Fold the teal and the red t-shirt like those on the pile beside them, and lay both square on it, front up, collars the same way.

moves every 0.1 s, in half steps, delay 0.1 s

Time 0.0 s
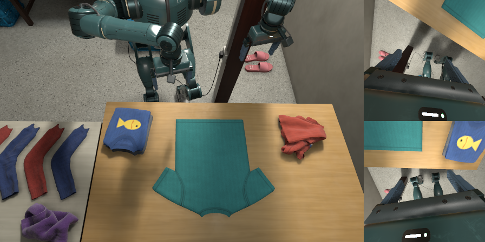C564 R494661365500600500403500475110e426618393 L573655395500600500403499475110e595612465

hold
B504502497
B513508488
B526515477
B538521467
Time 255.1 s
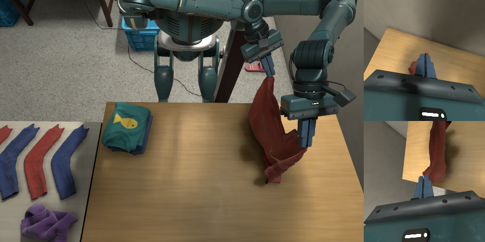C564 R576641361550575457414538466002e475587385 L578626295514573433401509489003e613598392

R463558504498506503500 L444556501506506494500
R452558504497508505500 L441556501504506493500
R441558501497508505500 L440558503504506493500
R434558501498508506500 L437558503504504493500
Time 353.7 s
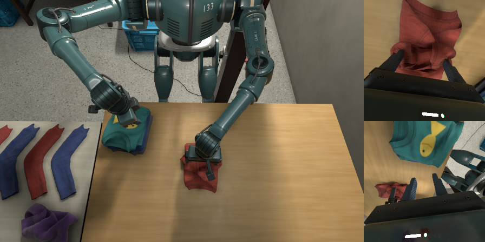C564 R462671337519596521466487593040e406615384 L523707305500600500400500507100e567640364

L500502500
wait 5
L500502500
L500504500499500502500
hold
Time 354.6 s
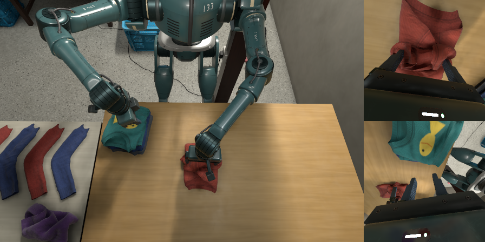C564 R462671337519596520466487593040e405615384 L523707305500600500400500507100e567640364

hold
hold
L501502503500494500500
L500502507500486500500
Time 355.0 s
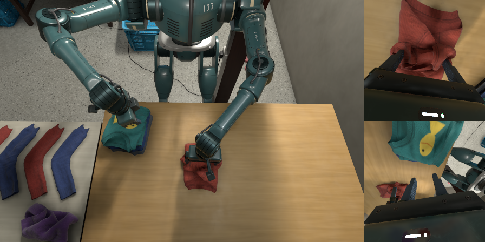C564 R462671337519596520466487593040e405615384 L523707305500600500400500507100e567640364

L499504509500480500500
L499504509500480500500
L499502509500478500500
L499502509502478501500
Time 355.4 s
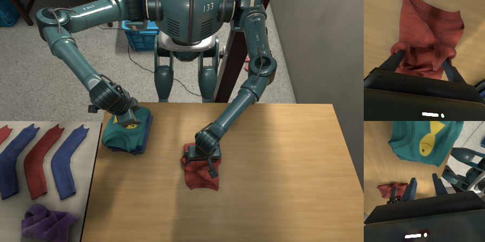C564 R462671337519596520466487593040e405615384 L523708307500600500400500494100e569639364

L498502511502478501500
L498504511500476500500
L498504511500476500500
L499504512500476500500
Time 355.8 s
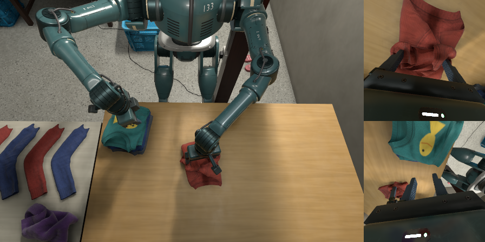C564 R462671337519596520466487593040e405615384 L522708309500600500403500475100e571638364

L499502512500474500500
L498502513500474500500
L497504512500474500500
L498504511500472500500
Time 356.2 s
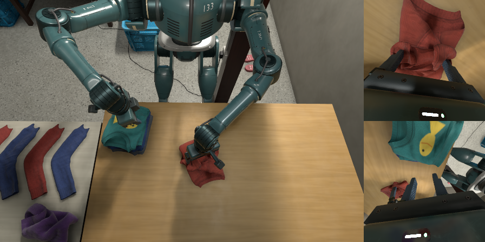C564 R462671337519596520466487593040e405615384 L522708311500600500408500460100e573638364

L499504512500472500500
L498502513500472500500
L498502513500472500500
L498504513499470502500
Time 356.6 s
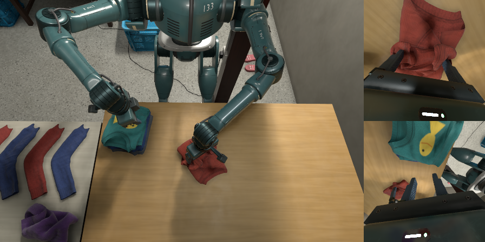C564 R462671337519596520466487593040e405615384 L522708313500600500418500442100e574637364

L498504513501470503500
L498504513502470501500
L497504515500470500500
L497504515500470500500
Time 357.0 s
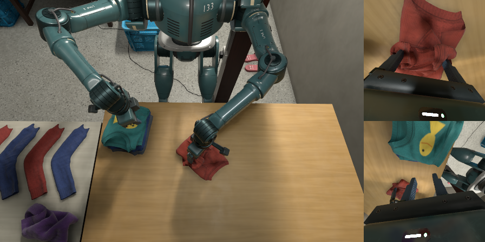C564 R462671337519596520466487593040e405615384 L521708316500600500433500426100e576636365

L498504513500470500500
L498504513500470500500
L497504515500468500500
L497504515500468500500
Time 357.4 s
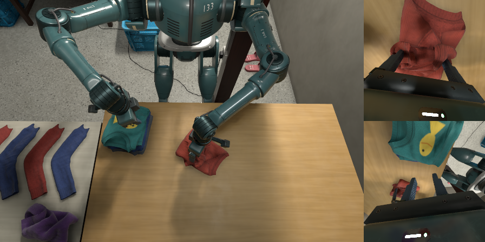C564 R462671337519596520466487593040e405615384 L521708319500600500450499413100e578635365

L497504515500468500500
L497504515500468500500
L497504515500468500500
L500504514500468500500
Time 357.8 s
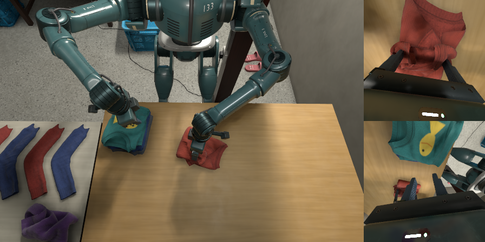C564 R462671337519596520466487593040e405615384 L520708322500600499472500404100e579634365

L500504514500468500500
L497504515500468500500
L497504515500466500500
L497504515500466500500
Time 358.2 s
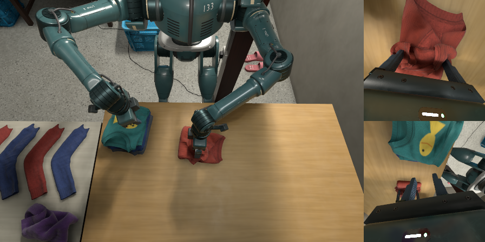C564 R462671337519596520466487593040e405615384 L520708325500600500498500400100e580633365

L497504515500468500500
L497504515500468500500
L499504516500468500500
L499504516500468500500
